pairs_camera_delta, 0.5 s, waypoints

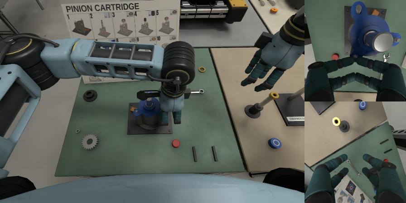R 284 -65 413, 0 49 87, -49 76 -43, 34, tips 19 -25 131, 19 25 131, -19 25 131, -19 -25 131. L 51 35 488, 0 49 87, -7 -87 49, 3, tips 19 10 109, 19 -10 109, -19 -5 107, -19 5 107. Base. Camera 543, 0 -49 -87

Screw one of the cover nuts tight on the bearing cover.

R: position x=+0 y=+0 z=+0 grip=-1 thumb thumb_x=+0 thumb_y=+0 thumb_z=+0 index index_x=+0 index_y=+0 index_z=+0 middle middle_x=+0 middle_y=+0 middle_z=+0 ring ring_x=+0 ring_y=+0 ring_z=+0 | L: position x=+0 y=+2 z=+0 rotation rx=-0.2 ry=+3.3 rz=+5.5 grip=-3 thumb thumb_x=+0 thumb_y=-13 thumb_z=-10 index index_x=+0 index_y=+18 index_z=-16 middle middle_x=+0 middle_y=+14 middle_z=-13 ring ring_x=+0 ring_y=-14 ring_z=-12 | base forward=+0 left=+0 turn_left=+0.0
